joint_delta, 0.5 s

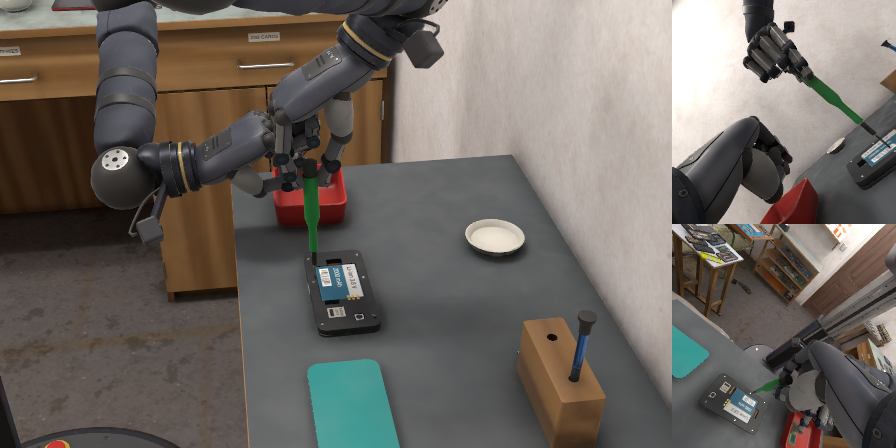R joints 74 18 -102 78 106 -96 -136, 428 -91 1027, 0 2 -100, -96 -27 -1, 1, tips 16 37 124, 16 61 125, 7 45 63, -10 43 56, -22 42 51. L joints 13 10 -85 77 -82 -93 102, 419 22 961, 83 26 -49, -51 2 -86, 0, tips 21 -44 81, 17 -48 124, 6 -44 74, -10 -40 66, -23 -38 60. Torso joints 919. Base. Camera 509 -868 1489, -6 83 -56, 100 7 -1

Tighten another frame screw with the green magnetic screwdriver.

R500493497496492493482499t502519493i503482494m500500500r500499500l501499501 L500501500500500500501500t500500500i500500501m500500501r500500500l500500500 B500500500
